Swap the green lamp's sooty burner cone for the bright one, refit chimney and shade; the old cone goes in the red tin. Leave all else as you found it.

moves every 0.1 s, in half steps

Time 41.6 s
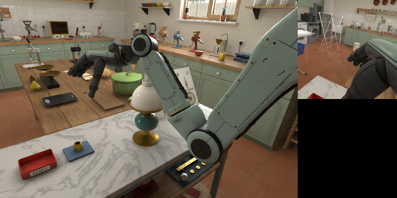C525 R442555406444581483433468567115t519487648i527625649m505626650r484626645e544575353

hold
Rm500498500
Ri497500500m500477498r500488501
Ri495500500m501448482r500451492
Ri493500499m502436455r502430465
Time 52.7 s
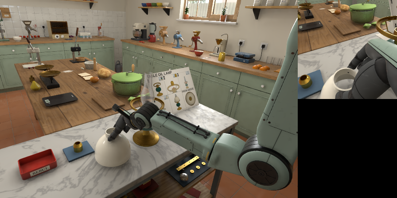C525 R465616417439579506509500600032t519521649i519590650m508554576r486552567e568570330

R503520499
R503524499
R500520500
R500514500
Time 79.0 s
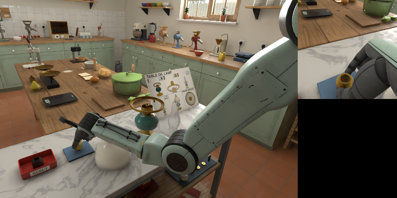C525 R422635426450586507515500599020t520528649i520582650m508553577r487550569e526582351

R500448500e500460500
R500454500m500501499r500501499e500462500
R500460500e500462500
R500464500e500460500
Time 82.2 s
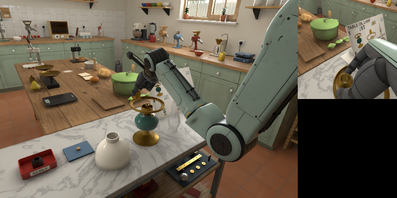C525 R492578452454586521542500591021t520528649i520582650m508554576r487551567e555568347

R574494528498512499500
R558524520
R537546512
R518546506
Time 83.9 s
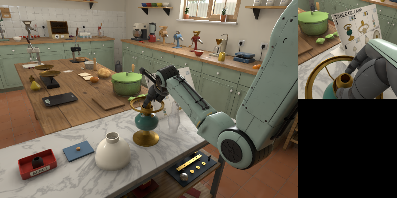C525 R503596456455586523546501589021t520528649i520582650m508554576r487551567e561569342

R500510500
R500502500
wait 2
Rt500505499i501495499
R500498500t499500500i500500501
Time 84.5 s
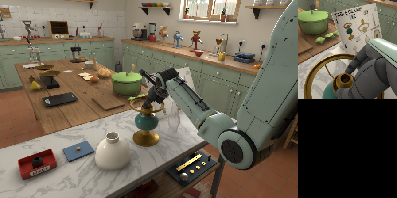C525 R503598456455586523546501589021t520528649i520582650m508554576r487551567e561569342

R500488500t500499500i500501500
R500474500
R502454501t501499500i500501499
R508440502t500497500i499504500m500499504r500499503
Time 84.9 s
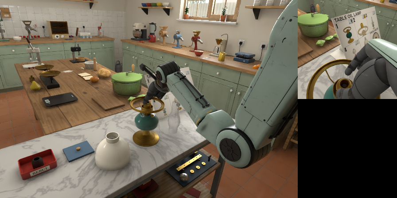C525 R504592456455586523546500589022t520527649i520583650m508554576r487551567e561569343

R526450506500504500500t500494500i499507500m500499507r500497507
R544468512500508500500t500491500i500510500m500500507r500498509
R566486518500512500500t500489500i500511500m500500507
R583496521499514497500t500489500i500511500m499500506r500500505
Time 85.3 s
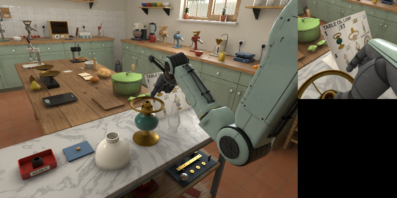C525 R516584459457586526552500585039t520516649i519595650m508553585r487549577e562569344

R590506521499516497500t500491500i500509500m499499505
R592512522500518500500t500495500r500500502
R590524521500518500500m500500502r500500501
R584536519499518497500
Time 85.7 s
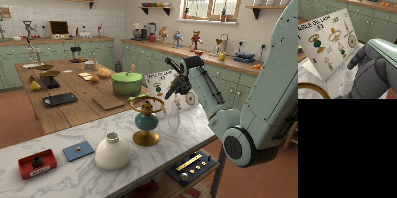C525 R536588464460587530562501578049t520509649i519602650m508553589r487549579e565569343

R575544519500516496500
R563546516501514498500
R543536509501512498500
R526522506
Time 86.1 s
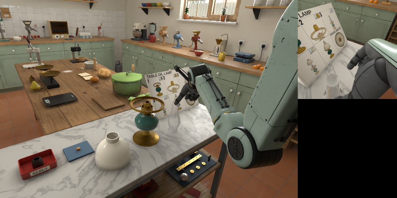C525 R549596467464587534569500572049t520509649i519602650m508553590r487549579e567570341

R511510502
R503504499500502500500
hold
hold
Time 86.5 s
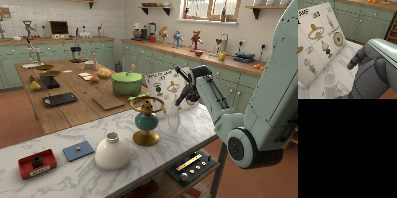C525 R550597467465587534570500571049t520509649i519602650m508553590r487549579e567570341

R495508504t500504500i500497500
R492520509t500506500i500494500
R486536515i500491500
R481552521t500505500i500495500
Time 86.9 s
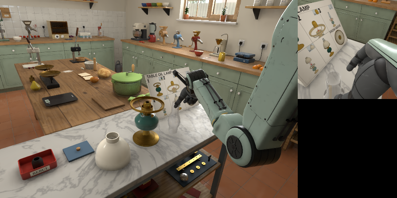C525 R547603470465587534570500571040t520515649i519595650m508553590r487549579e566569342

R477556523t500504500i500496500
R478552522t500504500
R484540516t501500500
R490524508t500504500i500494500m500500498r500500499
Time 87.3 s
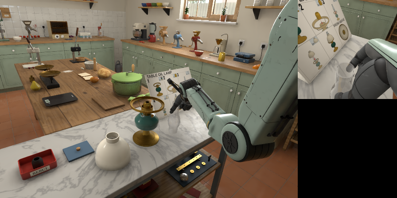C525 R543614474465587534570500571036t520518649i520593650m508553590r487549579e565569346

R495510504t500501500i500499500m500499500r500500501
Rt500502500i500498500
Ri500502500m500500501r500500501
hold
Rt500501500i500498500
Rt500505500i500493500
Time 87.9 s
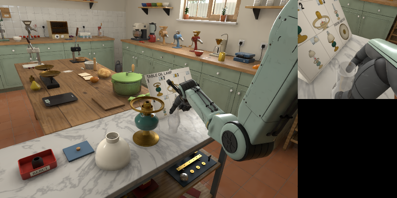C525 R543614475465587534570500571032t520520649i520591650m508552589r487549580e565569347

Rt500508500i500490500
Rt500510500i500494500
Rt499504500i500494500
Rt500501499i501495499
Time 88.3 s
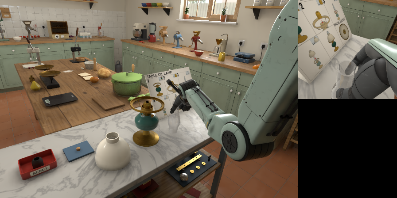C525 R543614475465587534570500571022t520527649i520584651m508552589r487549580e565569347

Rt501509498i502486497m500500497r500500497
Rt502518495i503480494m500500496r500500496
Rt502522495i503479494
Rt502523495i503479494m500500496r500500497
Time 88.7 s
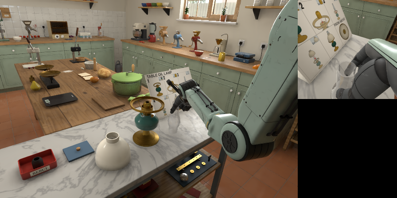C525 R543615475465587534570500571020t520527648i521581650m508552586r487549576e565569347

Rm500500496r500500497
Rt502522495m500500496r500500497
Rm500500496r500500497
R500498500m500500496r500501497
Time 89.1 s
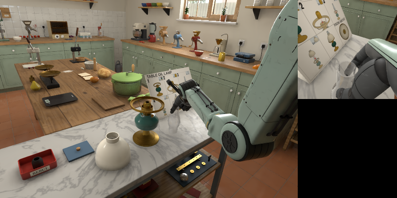C525 R543614475465587534570500571020t520527648i521581650m508553580r487549572e565569347

R500486500
R500470500m500501497r500501497
R500444500
R500418500
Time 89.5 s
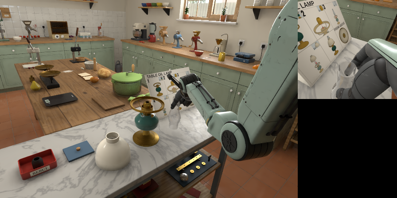C525 R543605475465587535570500571021t520527648i521581650m508553577r487550569e565569347

R500404500m500501499r500501498
R500398500
R499396502
R499396502
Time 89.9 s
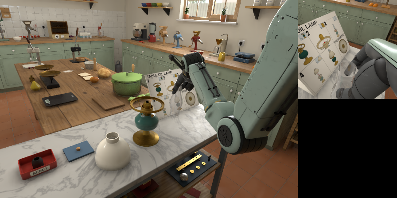C525 R543583475465587535570500571021t520527648i520581650m508554576r487551567e564568352

R496396500498500499500
R492396498
R479400492
R464408483500496500500
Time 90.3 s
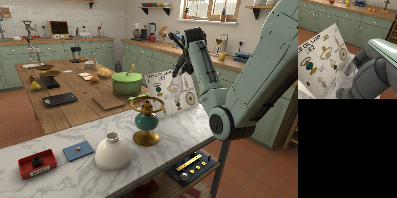C525 R539561473465587535570500571021t520527648i520581650m508554576r487551567e560565361

R442426473500486500500
R424446467498480499500
R413468463498478499500
R410488460500476500500
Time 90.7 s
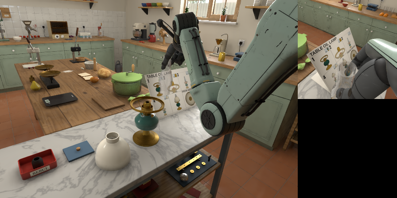C525 R522551465461587529559499581021t520527648i520581650m508554576r487551567e555563365

R411498459500478500500
R417504460499480502500
R432518469499484502500
R452530479499488502500
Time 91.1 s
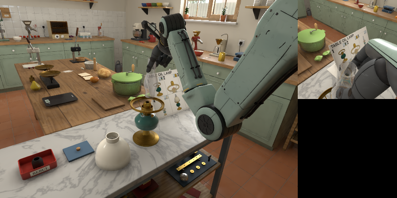C525 R505554457458587524548499588021t520527648i520581650m508554576r487551567e551563361

R475534487
R491528495
R498516499
hold
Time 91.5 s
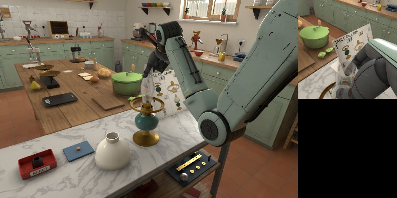C525 R503559456457587523546500589021t520527648i520581650m508554576r487551567e552565357

hold
hold
R501502498
R501506498
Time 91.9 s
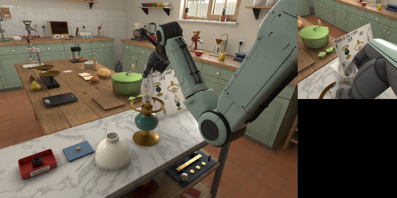C525 R503559456457587522546500589021t520527648i520581650m508554576r487551567e552565357

R501508498
R501510498
R502512501
R502512501
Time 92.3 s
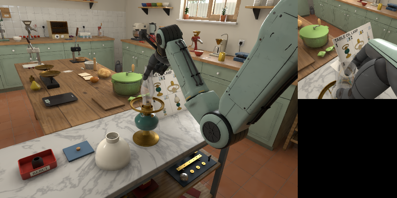C525 R503562456457587522546500589021t520527648i520581650m508554576r487551567e553565356

R501510498
R501508498
R500508500
R500510500
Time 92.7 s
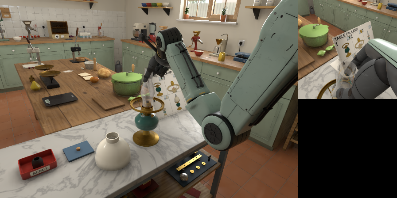C525 R503564456457587523546500589021t520527648i520581650m508554576r487551567e554566355

R500512500t503522494r500501500
R500510500
R500510500
R500510500
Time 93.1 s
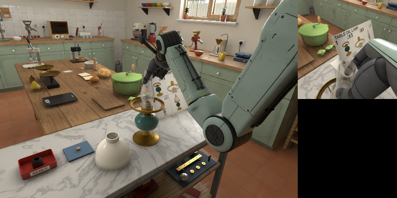C525 R503566456457587522546500589021t521528648i520581650m508554576r487552567e554566353

R501510498
R501510498
R500510500
R500510500
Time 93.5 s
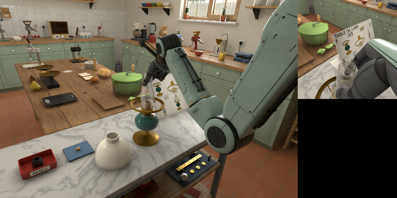C525 R503569456457587523546500589021t521528648i520581650m508554576r487552567e555567352

R500508500
R500506500
hold
hold
R500504500
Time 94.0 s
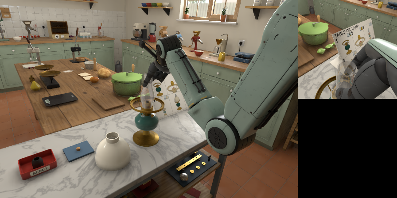C525 R503570456457587523546500589021t521528648i521581650m508554576r487552567e555567352

hold
Rt501517497i502483496
Rt500507499i500494499
R500502500t500499500i500501500
hold
R500500500
R504490498t500499500i500501500
R510476494t500498500i500502500
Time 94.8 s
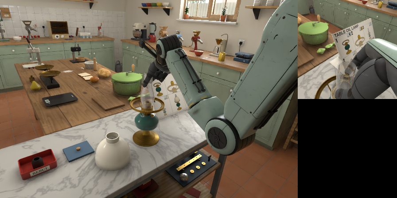C525 R504569456457587522546500589024t521525649i520583650m508554576r487552567e555567352

R522454490t500494500i500508500m500499503r500499503
R533434483t499491500i499510500m500499507r500497507
R533430475t499490500i499512500m500500507r500497508
R527438470t499489500i500511500m500500507r500498508
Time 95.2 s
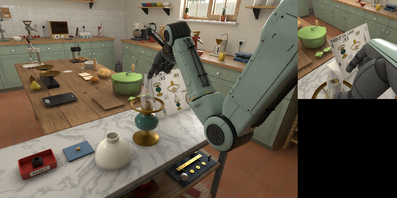C525 R510556452456587523546500589038t520517649i520594650m508553582r487549574e555566354

R513462459500496500500t499489500i500511500m500499506
R495488446499492502500t500489500i500511500m500499505r500500503
R481508433499490502500t500492500i500508500r500500502
R473518424501488503500t500496500m500500502
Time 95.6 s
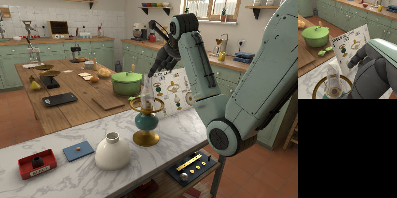C525 R509552440455587521542500591057t520504649i519608650m508552588r487548579e557568349

R466530420500488504500i500502500
R462542422500488504500
R459554432501486505500
R456564441501486505500
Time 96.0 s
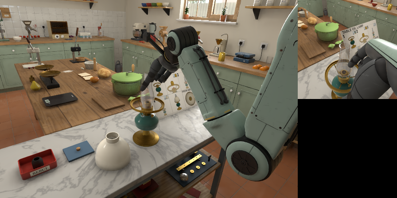C525 R501561423450585518533500594059t520502649i520610650m508552590r487548580e565570333

R454574456500486507500
R453582470500484507500
R454588484501484505500
R456590495501486505500
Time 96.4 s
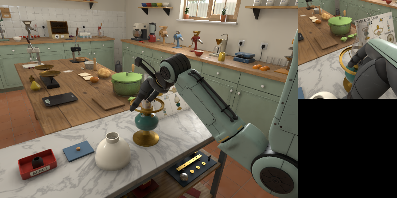C525 R490579416446583513522500597059t520502649i520610650m508552590r487548580e574570324

R458592501499488506500
R458592505501488505500
R461588507501488505500
R465578505501490505500
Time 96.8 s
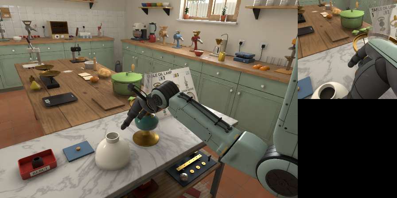C525 R481599416442581507513501599059t520502649i520610650m508552590r487548580e575570323

R474558505502494504500
R484536504501496503500
R494516503
hold
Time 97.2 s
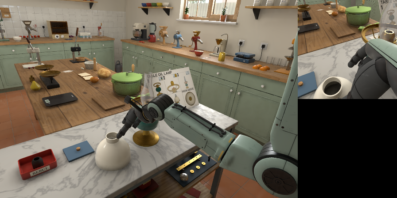C525 R476608416440580505509500600059t520502649i520610650m508552590r487548580e574570324

hold
hold
R490514501t500503500i500498500
R479528504t500505500i500495500
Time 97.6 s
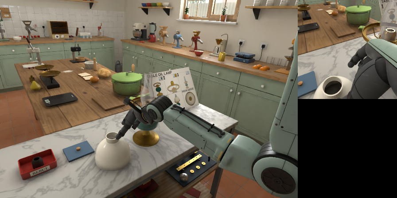C525 R475610416440580505509500600057t520504649i520608650m508552590r487548580e574570324

R465544505t500505500i500492500
R456556504t500505500i500496500
R463548504t500505500i500497500
R476532502t500503500i500498500
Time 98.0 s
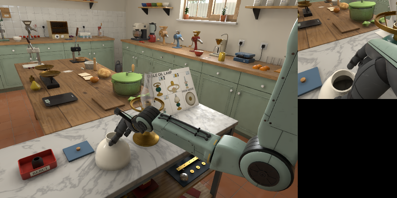C525 R467621417440580505509500600048t520510649i520602650m508552590r487548580e569570329

R490516501t500509500i500491500m500500497r500500498
Rt500501500i500499500m499500500r500501500
Rt500506500i500495500m500500499r500500499
Rt500497500i500504500m500500502r500500501
Rt500501500i500499500
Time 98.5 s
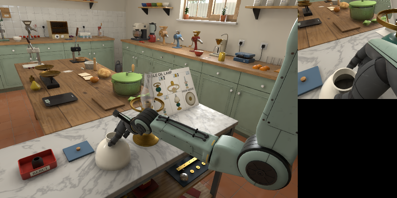C525 R466622417440580505509500600042t520514649i520598650m508552589r487548579e568570330

Rt500503500i500496500m500500501
Rt500508500i500491500
Rt500510500i500490500
Rt500503500i500497500
Rt501514498i502487498m500500497r500500498
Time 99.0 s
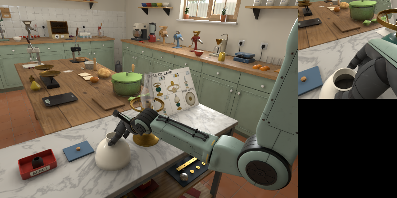C525 R466622417440580505509500600034t520519649i520592651m508552590r487548580e568570330

Rt502526495i504475494m500500496r500500496
Rt502532492i504469491
Rm500500496r500500496
Rt502535491i504467491m500500496r500500497
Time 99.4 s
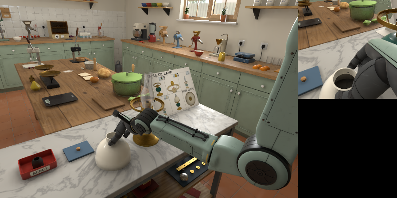C525 R466622417440580505509500600032t519521649i520590650m508553584r487549575e568570330

Rm500500496r500500497
Rm500500496r500501497
hold
R500498500t503534491m500500496r500501497
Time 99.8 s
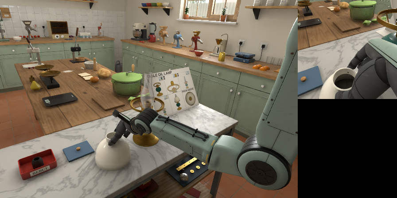C525 R466622417440580505509500600032t519521649i520590650m508553580r487549571e568570330

R500486500
R500468500m500501497r500501497
R500440500
R500414500
